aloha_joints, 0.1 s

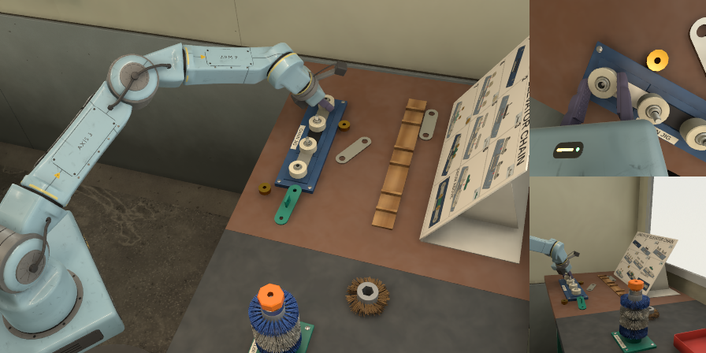R joints -31 70 -53 58 -113 -45 6, 829 102 38, 55 -11 -83, -19 -98 0, 38. Torso joints 493. Base. Camera 245 -832 1056, 26 61 -75, 87 -49 -10
[-0.538, 1.220, -0.923, 1.019, -1.977, -0.780, 0.103, 0.53, 0.493, 0.000, 0.000, 0.000]

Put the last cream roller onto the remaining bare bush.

[-0.538, 1.223, -0.922, 1.019, -1.976, -0.777, 0.101, 0.40, 0.493, 0.000, 0.000, 0.000]
